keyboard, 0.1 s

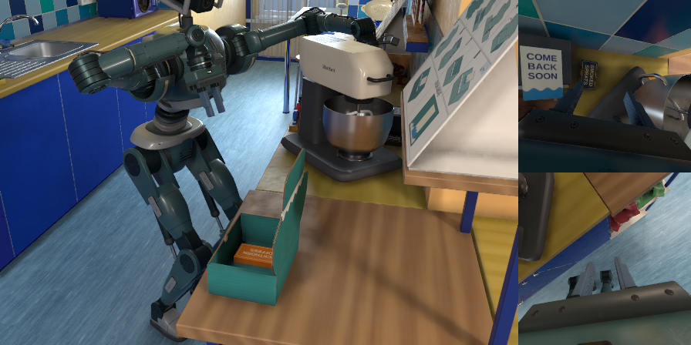R -119 476 1423, 30 93 -22, -59 0 -81, 35. L 399 479 1666, 29 85 -44, -43 -29 -86, 74. Base. Camera 658, 0 42 91, 100 -1 0

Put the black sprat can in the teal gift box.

L> d5 f14 s4 i3 q1 j1
